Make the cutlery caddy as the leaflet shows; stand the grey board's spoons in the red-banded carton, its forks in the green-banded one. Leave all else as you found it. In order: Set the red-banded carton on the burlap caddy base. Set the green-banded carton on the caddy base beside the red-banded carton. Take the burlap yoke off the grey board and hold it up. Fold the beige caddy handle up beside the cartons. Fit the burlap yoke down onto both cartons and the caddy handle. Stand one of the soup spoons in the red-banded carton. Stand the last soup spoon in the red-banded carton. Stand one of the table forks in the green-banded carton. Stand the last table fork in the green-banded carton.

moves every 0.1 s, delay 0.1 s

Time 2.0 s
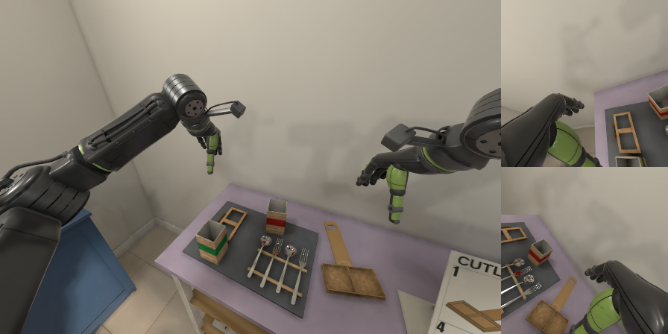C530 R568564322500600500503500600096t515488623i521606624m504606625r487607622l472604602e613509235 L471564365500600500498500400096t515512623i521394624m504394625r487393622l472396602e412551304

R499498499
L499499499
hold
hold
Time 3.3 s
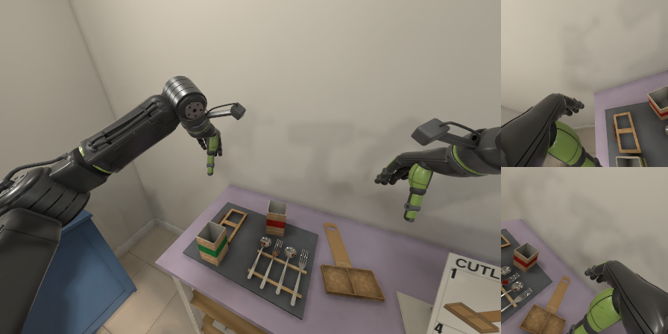C530 R580564323490599506518496598096t515488623i521606624m504606625r487607622l472604602e618515230 L471565365500600500498500400096t515512623i521394624m504394625r487393622l472396602e412551304

R535505500502512510500
R535510501502513512500
R532516501501512513500
R527522503500511514500e514539497
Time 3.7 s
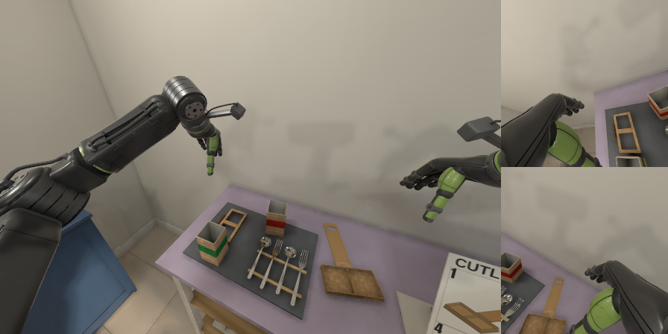C530 R595567324474596513537498593096t515488623i521606624m504606625r487607622l472604602e626528224 L471565365500600500498500400096t515512623i521394624m504394625r487393622l472396602e412551304

R521527506499510514500e513542502
R512532509498508514500e511544508
R502535513498506514500e509548515
R492538517497504513500e505547523
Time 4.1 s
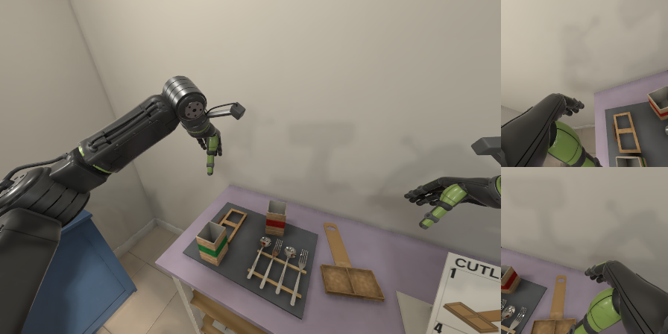C530 R603580328454588516548510587096t515488623i521606624m504606625r487607622l472604602e631547225 L471565365500600500498500400096t515512623i521394624m504394625r487393622l472396602e411551304

R480537521495501512500e501544530 Le501500499
R470537524494499510500e497541538
R459531527495496507500e492533545
R451529527495494505500e488526547
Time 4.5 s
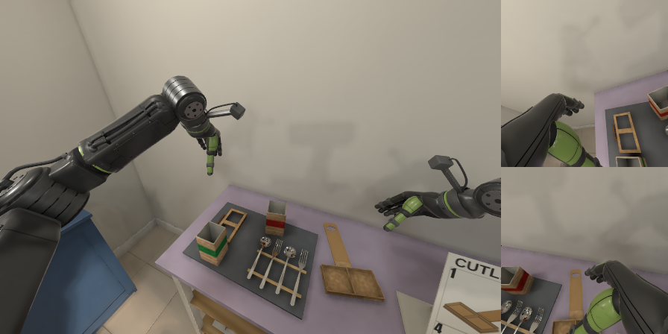C530 R592597338440579509546525585096t515488623i521606624m504606625r487607622l472604602e632566237 L471565365500600500498500400096t515512623i521394624m504394625r487393622l472396602e411551304

R445522527496493502500e484519550
R442517525496491499500e480510552
R441513523496490495500e477502552
R443508520498491492500e474496550
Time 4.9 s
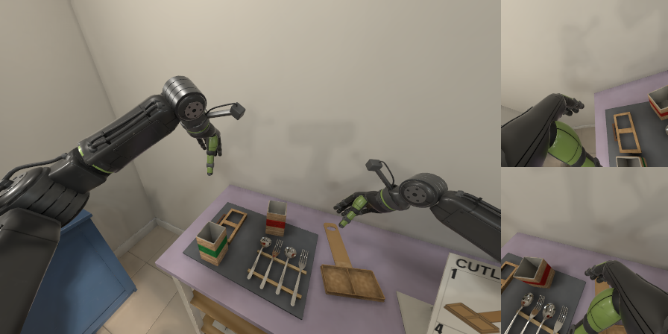C530 R568607350438578495534532588096t515488623i521606624m504606625r487607622l472604602e625575259 L471565365500600500498500400096t515512623i521394624m504394625r487393622l472396602e411551303

R446504517499491490500e472489547
R451500515501491488500e470481544
R456498514502492486500e469478539
R463496512503494485500e469475534
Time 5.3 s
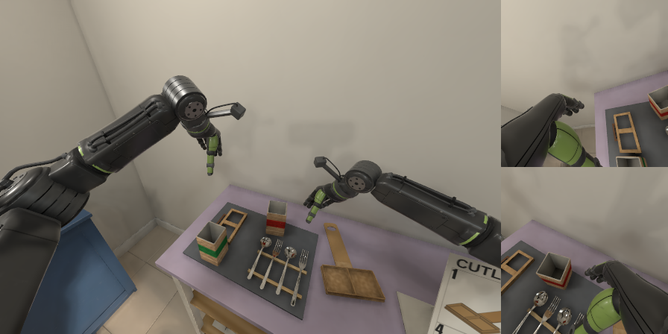C531 R546609357453587487526528592096t515488623i521606624m504606625r487607622l472604602e614570279 L471565364500600500498500400096t515512623i521394624m504394625r487393622l472396602e412551303

R469493511504494484500e470473530
R476492510505495484500e470474524
R481490510506496485500e472474519
R486490509506497487500e475474514
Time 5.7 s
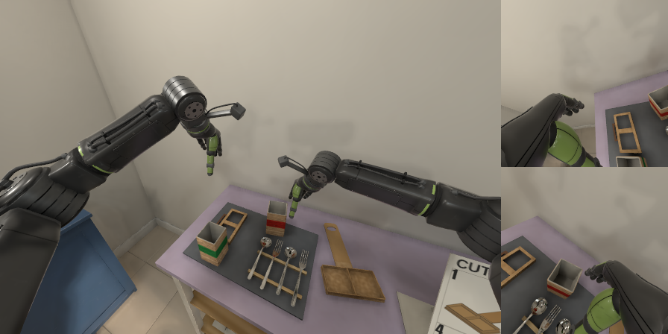C531 R535607363477597489524516596096t515488623i521606624m504606625r487607622l472604602e601558292 L471565364500600500498500400096t515512623i521394624m504394625r487393622l472396602e412551303

R490488508506498488500e477476511
R493489507506499489500e481482508
R496491506505499491500e484486506
R497492505503499494500e488490504
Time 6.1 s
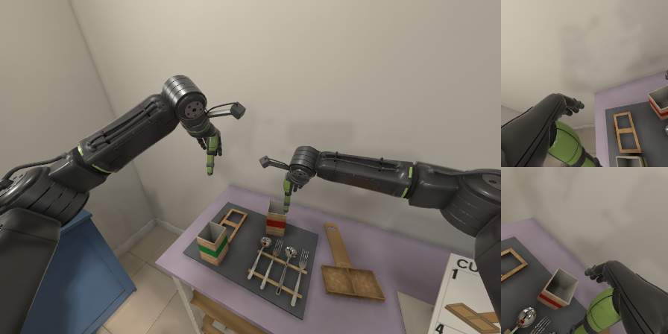C531 R531603367494600498523504597096t515488623i521606624m504606625r487607622l472604602e591548297 L471565364500600500498500400096t515512623i521394624m504394625r487393622l472396602e412551303

R498493502502500496500e491493503
Re494495502
R500498499501500499500
hold
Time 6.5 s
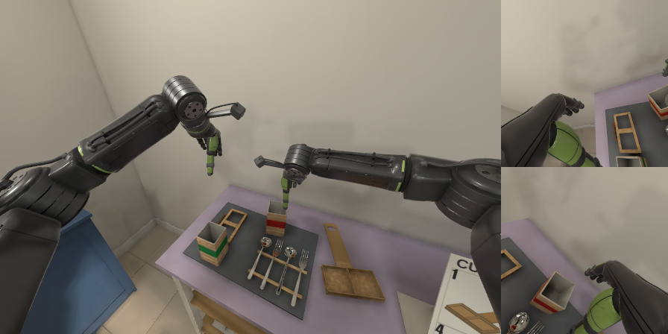C531 R531601369500600500523500597096t515488623i521606624m504606625r487607622l472604602e588544298 L471565364500600500498500400096t515512623i521394624m504394625r487393622l472396602e412551303

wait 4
R500498498
hold
R500498498
R500499498
hold
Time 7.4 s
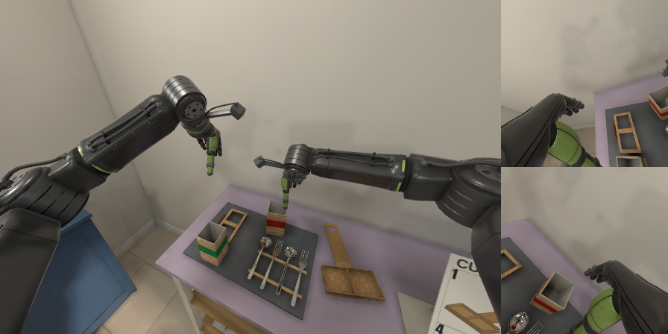C531 R531601368500600500523499597096t515488623i521606624m504606625r487607622l472604602e588543298 L471565364500600500498500400096t515512623i521394624m504394625r487393622l472396602e412551303

R500501500t500505501i500495501m500495500r500495500l500497502
R499506503
R497515507t500504501m500495500r500496500l500497502
R494526513i500499500
R493535518r500499500
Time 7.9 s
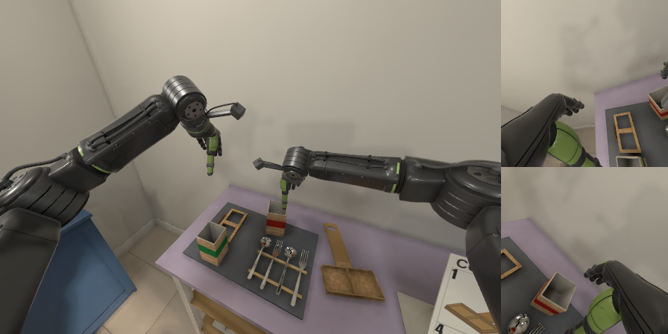C530 R530604370500600500523500597093t515493624i521601625m504601625r488602622l472601604e586546299 L471565364500600500498500400096t515512623i521394624m504394625r487393622l472396602e412551303

R493541518
R495542514
R498537506e488519505
R500528500t500509500i500490500m500490500r500491500l501493503
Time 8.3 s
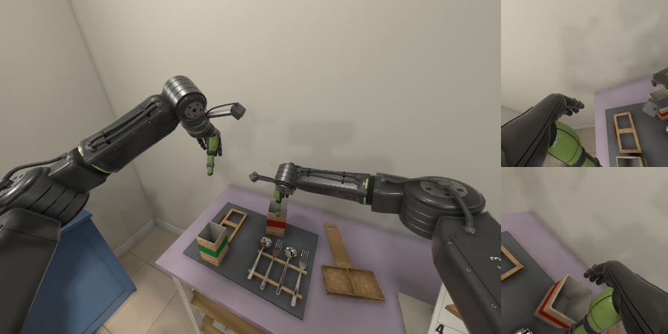C531 R527622378500600500523500597092t515493624i521600625m504600625r488601622l472601604e579557303 L471565364500600500498500400096t515512623i521394624m504394625r487393622l472396602e412551303

R500518498t500512500i500488500m500488500r500488500l501491504
R501509498t500511500i500489500m500488500r500488500l500492504
R501504499t500510500i500496500m500490500r500489500l500491502
Rt500502500i500499500m500500499r500495500l500494501
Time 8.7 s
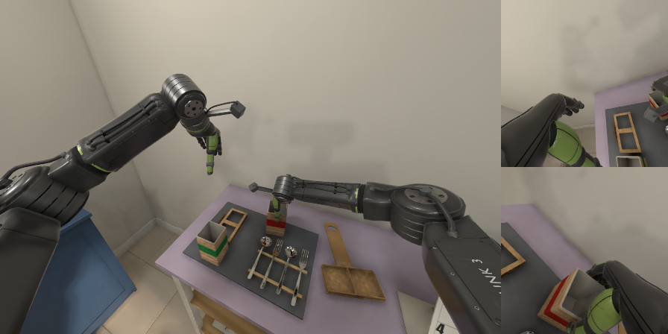C531 R527630378500600500523499597071t515503625i521589625m504589625r488590622l472593608e577560304 L471564364500600500498500400096t515512623i521394624m504394625r487393622l472396602e412550303

Rt500509500i500496500m500500499r500499500l500498500
Rt500517500i500493500m500498500
R500498498t500519499i500492500m500496500r500499500 L499500500
R500492498t501520499i500490500m500494500l499501498 L496504502500501500500
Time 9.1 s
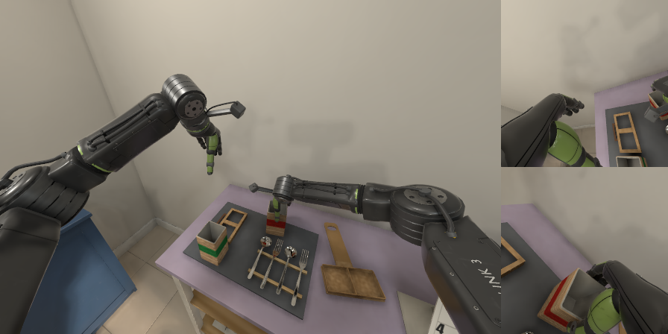C530 R527631379500600501523499597069t515504624i521588625m504589625r487588622l473583611e577560304 L471564364500600500498500400096t515512623i521394624m504394625r487393622l472396602e412550303

R503484496500499500500i500489500 L491510507500503500500
R509475489t500518499r500497500 L483518512500505500500
R516473480501498501500 L477525516500506500500
R525480469500498501500 L474528519501507500500
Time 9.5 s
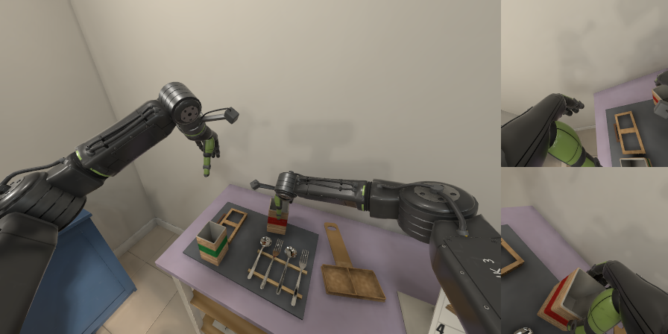C531 R529625376500600501522499598068t516506624i521588625m504588625r487589622l473584609e581557302 L466569368500600500493500400096t515512623i521394624m504394625r487393622l472396602e409554302

R532489462499498500500e541488478 L472530521501507500500
R534494459499498500500e542491474 L471532522500508500500
R534497459500498500500e541496471 L472532522500508500500
R534500459e538499469 L472531522501507500500
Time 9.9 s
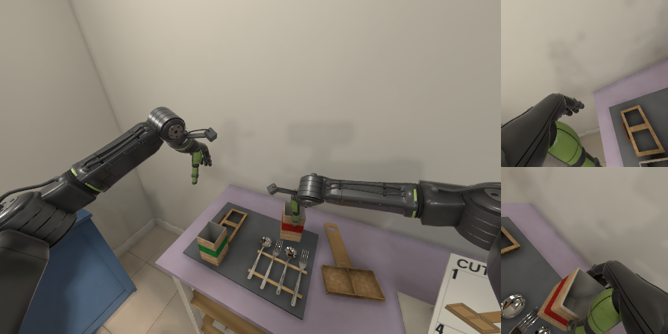C530 R541619362500600501519499598067t516506624i521588625m504588625r487588622l472584609e599552293 L454584378500600500482500402096t515512623i521394624m504394625r487393622l472396602e403562299

R534502459499498500500e536500466 L474527520501507500500
R534503459 L479522515501506500500
R533505459499498500500 L484517511501504499500
R532506461 L490511507501502500500
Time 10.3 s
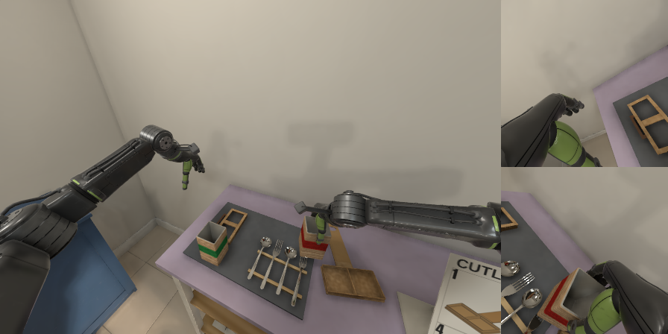C531 R556620344500600502516499599067t516506624i521588625m504588625r487588622l472584609e616552277 L443596387500600500472500404096t515512623i521394624m504394625r487393622l472396602e402568298

R529507464499499500500 L494505504500501500500
R524507470499499500500 L498501501
R518506477
R511504485500499500500
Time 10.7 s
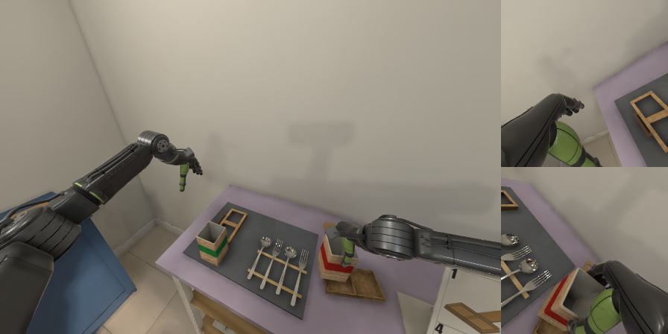C530 R569623329499600501514499599067t516506624i521588625m504588625r487588622l472584609e626557260 L440600389500600500469500405096t515512623i521394624m504394625r487393622l472396602e402569299

R505502491
hold
R500499499499500499500
hold
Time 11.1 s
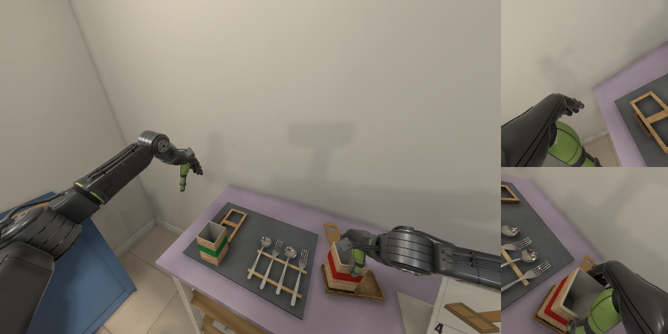C530 R572625325499600501513499599067t516506624i521588625m504588625r487588622l472584609e629558254 L440600389500600500469500405096t515512623i521394624m504394625r487393622l472396602e402569299

R500498499500500500500
hold
hold
Rt499518499r501497500
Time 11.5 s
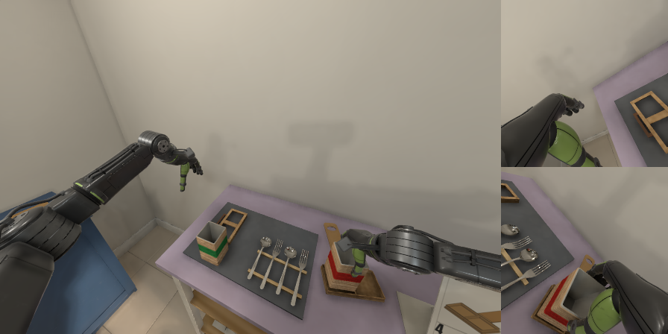C530 R572625325500600500513500599067t516506624i521588625m504588625r487588622l472584609e629558254 L440600389500600500469500405096t515512623i521394624m504394625r487393622l472396602e402569299

hold
L499498498
hold
L499498498
hold
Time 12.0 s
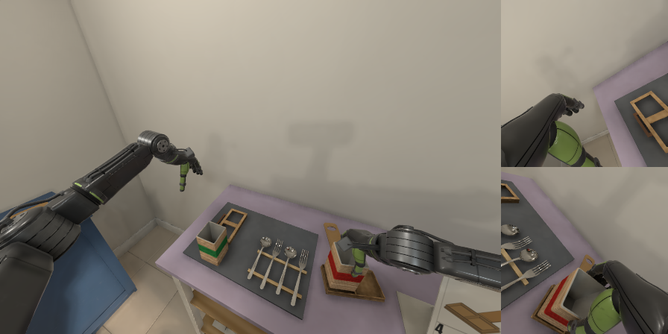C530 R572625325500600500513500599067t515506624i521588625m504588625r488588622l472584609e629558254 L440599389500600500470500405096t515512623i521394624m504394625r487393622l472396602e402569299

hold
R500503500
R500507501501499499500
R500509500
R500510499
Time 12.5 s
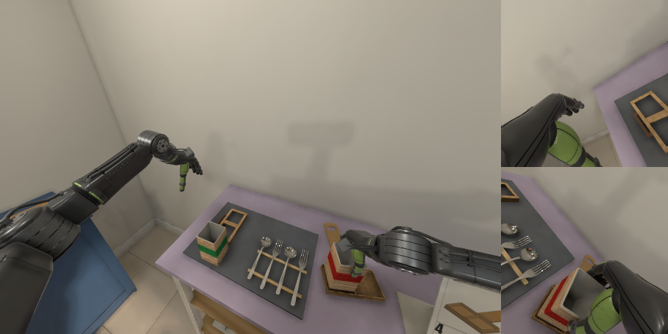C530 R572627325500600501513499599067t515506624i521588625m504588625r488588622l472584609e629558254 L440599389500600500470500405096t515512623i521394624m504394625r487393622l472396602e402569299

R501509499
R501507499
R500503499
hold
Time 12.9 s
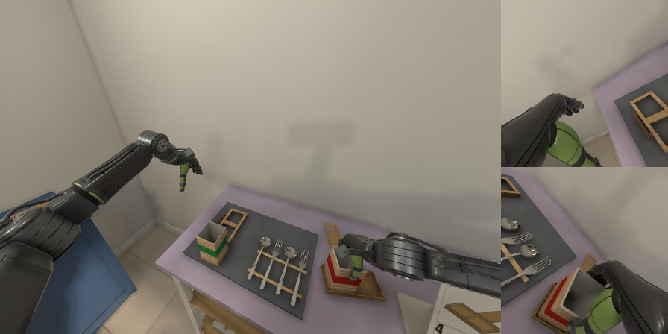C530 R573631325501600501512499599067t515506624i521588625m504588625r488588622l472584609e628560255 L440599389500600500470500405096t515512623i521394624m504394625r487393622l472396602e402569299

hold
R500500499t500513500i499492500m500496500r500498500
Rt500504500i500497500m500498500r500499500
Rt500499500i500501500m500501500r500501500l500501500
Rt500497500i500503500m500503500r500503500l500503500
Rt500496500i500505500m500505500r500506500l500505500
Rt500489500i500511500m500512500r500511500l500513496
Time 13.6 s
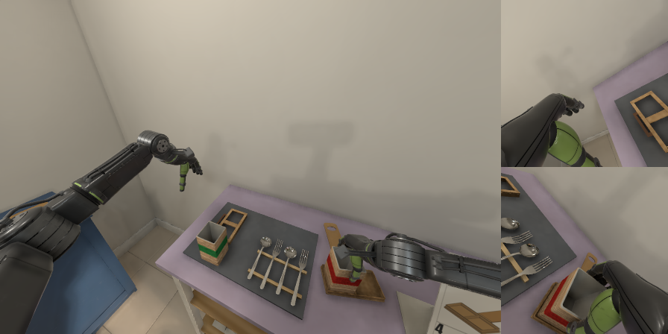C530 R573631325501600501512499599073t515502624i521590625m504591625r488591622l472587609e628560255 L440599389500600500470500405096t515512623i521394624m504394625r487393622l472396602e402569299

Rt500491500i500509500m500509500
Rl500507497
R500497499
R500492499e499495500
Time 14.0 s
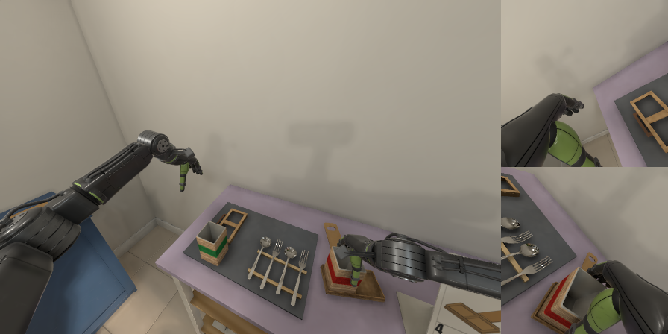C530 R573631325501600501512499599093t515493624i521600625m504600625r488601622l472598605e628560255 L440599389500600500470500405096t515512623i521394624m504394625r487393622l472396602e402569299

R499484499e500493499
R498471499t500501500e501492496
R496462500499498500500e501488496
R482463504499492499500
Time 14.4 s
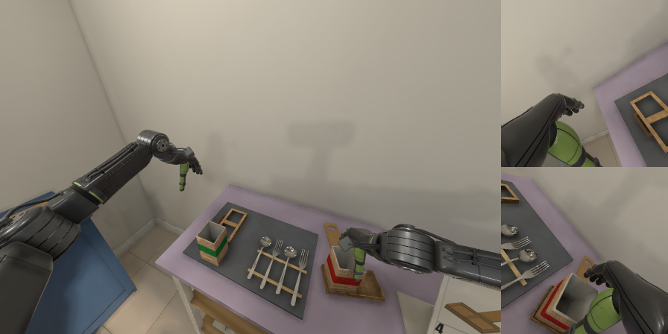C530 R573622325501600501512499599092t515493624i521600625m504600625r488601622l472598605e629557254 L440599389500600500470500405096t515512623i521394624m504394625r487393622l472396602e402569299

R466469509499486499500
R455478512500483499500
R451488513500483499500
R450494513500484499500e475488541
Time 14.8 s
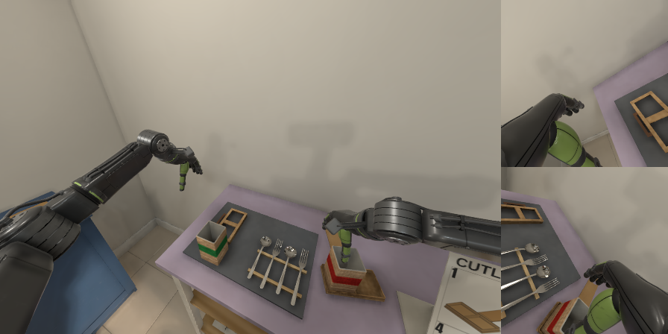C530 R557610330502600500491500600092t515494624i521600625m504600625r488601622l472598605e625551262 L440599389500600500470500405096t515512623i521394624m504394625r487393622l472396602e402569299

R450497513501484499500e473489539
R450500512502484499500e469494538
R449502512502483499500e467496536
R449502512502483499500
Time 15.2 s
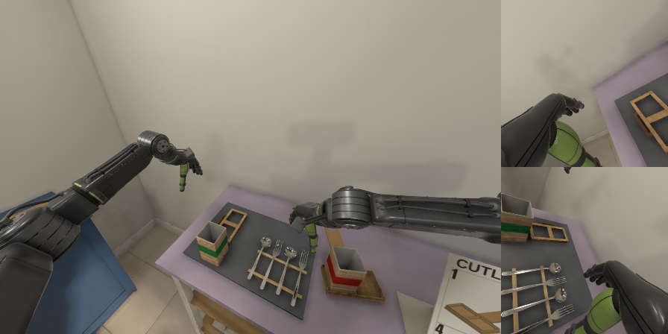C530 R535611336504600502466500594092t515494624i521600625m504600625r488601622l472598605e613547279 L440600389500600500470500405096t515512623i521394624m504394625r487393622l472396602e402569298

R450503511502484498500
R450504510503484499500
R450504510503484499500e462502525
R450505510503484498500e459501523
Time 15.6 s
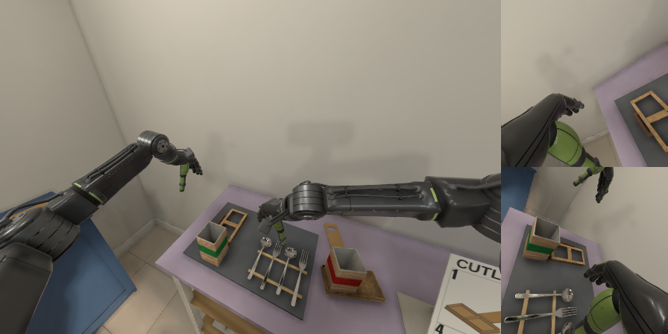C531 R512613341506600506444498583092t515494624i521600625m504600625r488601622l472598605e597547293 L440600389500600500470500405096t515512623i521394624m504394625r487393622l472396602e402569298

R450505509502483498500e457504521
R450505508502483499500e457506518
R451505508503483499500e457507515
R452505507503484499500e458509512
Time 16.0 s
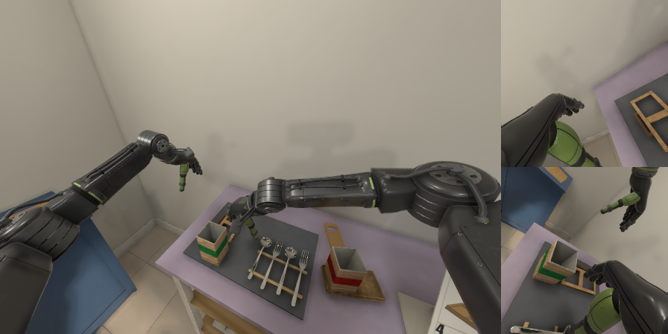C531 R490615346507599510424499565092t515494624i521600625m504600625r488601622l472598605e579547302 L440599389500600500470500405096t515512623i521394624m504394625r487393622l472396602e403569298

R454505507503485499500e459510509
R461504506503486499500
R469503503502489499500
R480501502502493499500
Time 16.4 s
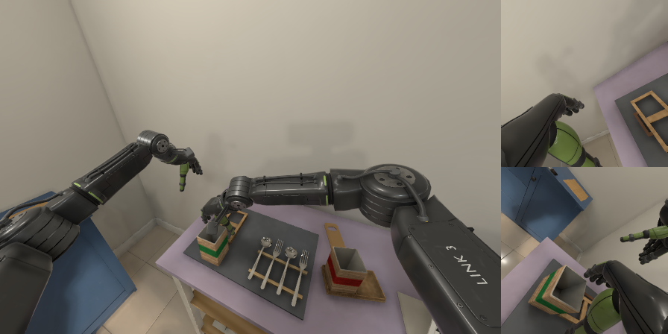C531 R471618349507599515412499547092t515494624i521600625m504600625r488601622l472598605e561551306 L440599389500600500470500405096t515512623i521394624m504394625r487393622l472396602e403569298

R489500501501495500500
R496499500
R500499499
hold
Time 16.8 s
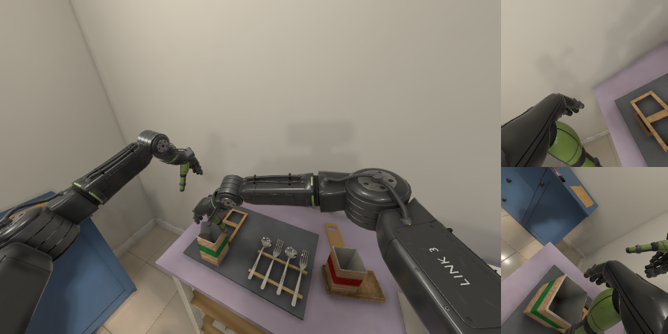C531 R466618350507598516409500541092t515494624i521600625m504600625r488601622l472598605e555553307 L440599389500600500470500405096t515512623i521394624m504394625r487393622l472396602e403569298

hold
hold
hold
R503499499
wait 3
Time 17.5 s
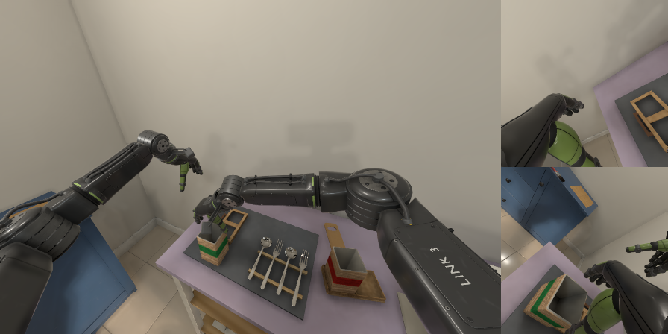C531 R466618350507598516409499541092t515494624i521600625m504600625r488601622l472598605e555554307 L440599389500600500470500405096t515512623i521394624m504394625r487393622l472396602e403569298

R500505498
R500513497
R500523497
R501527498t500506500i500494500m500494500r500494500l500488504e493514501
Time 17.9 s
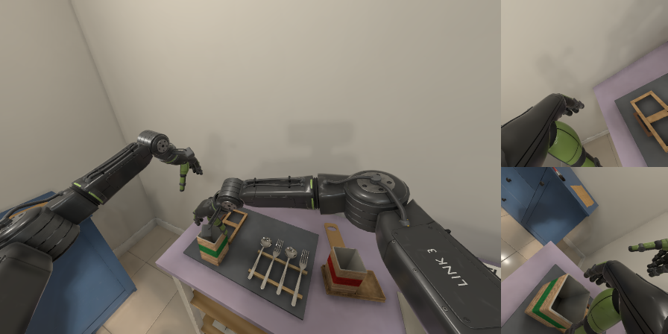C531 R466621349507598516409499541092t515494624i521600625m504600625r488601622l472598605e555555307 L440599389500600500470500405096t515512623i521394624m504394625r487393622l472396602e403569298

R501522498t500512500i500488500m500488500r500488500l500486504
R501513498501500500500t500512500i500488500m500488500r500488500
R501505498t500511500i500489500m500488500r500488500
Rt500503500i500499500m500501500r500496500l500503500
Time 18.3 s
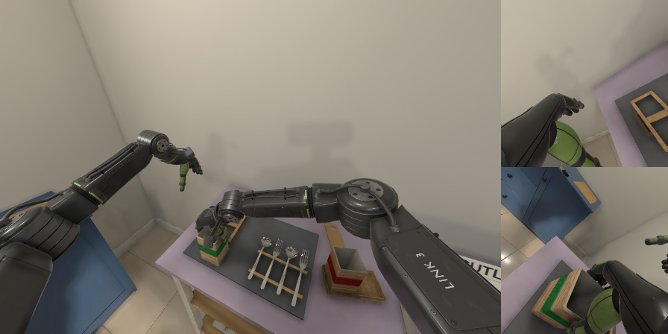C531 R466631349507598517409499541071t515503624i521590625m504590625r488590622l472585609e553560307 L440599389500600500470500405096t515512623i521394624m504394625r487393622l472396602e403569298

Rt500510500i500498500m500501500r500499500
Rt500518500i500495500m500499500r500499500
R501500499t501518500i500493501m500497500
Rt501519499i500490500m500493499l501497500 Lr500502500
Ri500489500 Li501500500m501500500r500520501l501508504
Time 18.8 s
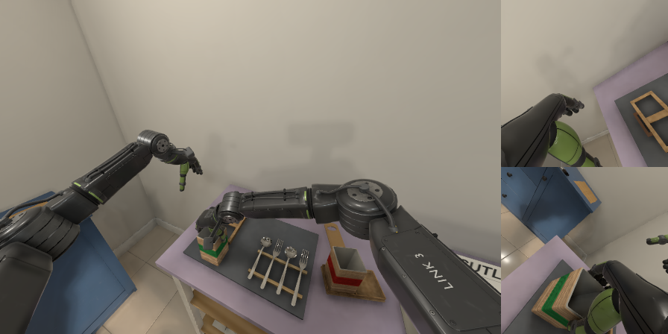C530 R465631349507598517409499541068t515506625i521589626m504589625r487589622l472588609e553560308 L440599389500600500470500405096t515512623i521394624m504394625r487393622l472396602e403569298

Li502500500r501551487l503537506
Rm500495500l500499500 Li502500500m502500500r502561457l507561486
Ri500491500 Lr502540448l506552460
Lr502514464l504525456
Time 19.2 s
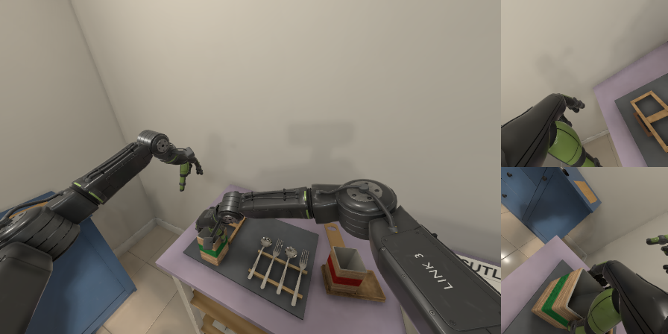C530 R465631349507598517409500541068t515505624i521588625m504588625r488588622l472585609e553560307 L440599389500600500470500405096t515512623i523395624m506394625r489456593l477450599e403569298

Ll500503475
Lr500500498l500500492
R501499499 Lr500499496l500500495
R501493499
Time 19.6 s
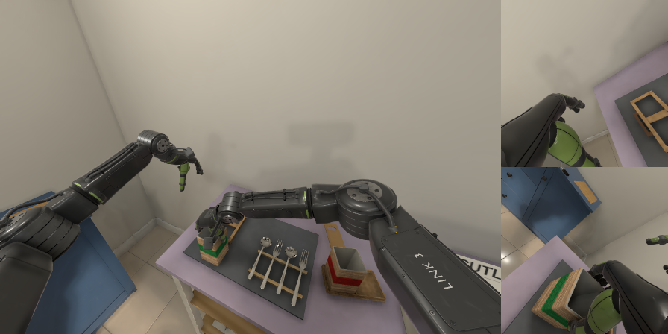C530 R465631349507598517409499541068t515505624i521588625m504588625r488588622l472585609e553560307 L440599389500600500470500405096t515512623i523394624m506394625r490460569l479462563e403569298

R503485499500501499500 Lr500500498
R511474498500503497500
R521467496500506496500
R533467496501509495500
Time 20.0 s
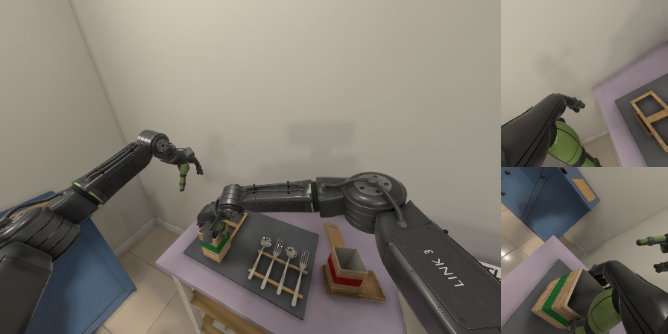C531 R469623349511598517410502544068t516506624i521588625m504588625r488588622l472585609e555556307 L440599389500600500469500405096t515512623i523394624m506394625r490460566l478462560e403569298

R542469497501510494500e525470494 L502499498
R546472499501510495500e528472492 L506504496
R548475500501509495500e531478490 L510511494501501501500
R549478500501509496500e533482488 L518522491501502501500
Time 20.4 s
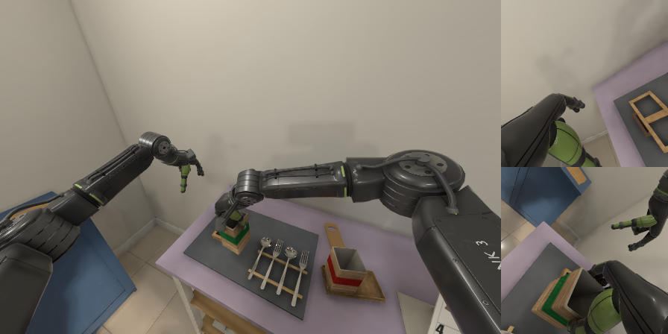C531 R487611348520597516418507557068t516506624i521588625m504588625r488588622l472585609e566543305 L441601388500600500469500405096t515512623i523394624m506394625r490460567l478462560e403570298

R550479500501509497500 L526531487501502501500
R550480500501508497500 L532536484502503501500
R551482500501508498500 L534539482502503502500e504518498
R551483500501509498500t499519499 L534540482501503502500
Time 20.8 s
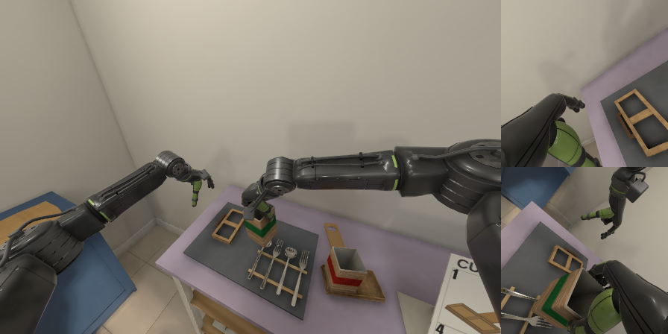C531 R509602349526595515427509567068t516506624i521588625m504588625r488588622l472585609e582536298 L452616383498600503466502406096t515512623i523394624m506394625r490460567l478462560e402577297

R552484500501509498500 L534539483501503501500
R552485500501509498500e532495478 L533540483502502501500
R551487499501509499500e530495476 L531537484502502501500
R551488498502509500500e530500475 L528532485501503501500
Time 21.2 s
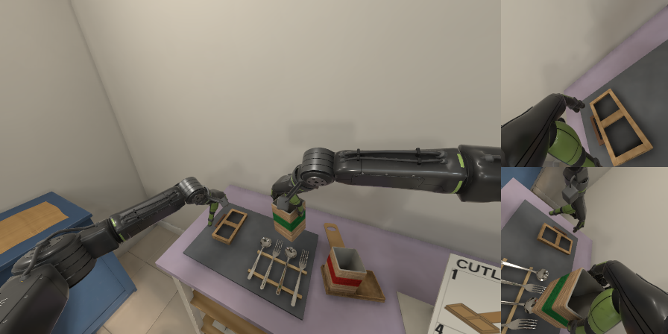C531 R532596349530594513437509577067t515506624i521588625m504588625r488588622l472585609e597534289 L467634376496600505462503408096t515512623i523394624m506394625r490460567l478462560e405585296

R552490498502509500500e530504474 L522526488501502501500
R552492497501510500500e528506474 L515517492
R552494496501511500500e527508473 L508510495
R552496494502511500500e525510472 L503504497500501500500
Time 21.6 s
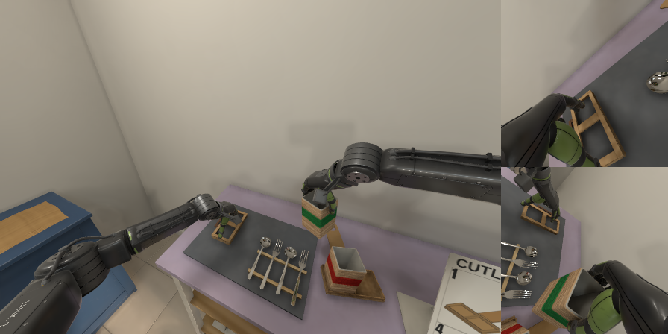C530 R555592348531594511449507586067t515506624i521588625m504588625r488588622l472585609e611535277 L475644372495600506460503409096t515512623i523394624m506394625r490460567l478462560e410592296

R552498493502511500500e524512471
R551503490502513501500e522515471
R549508488502514503500e520516470
R546514485502515503500
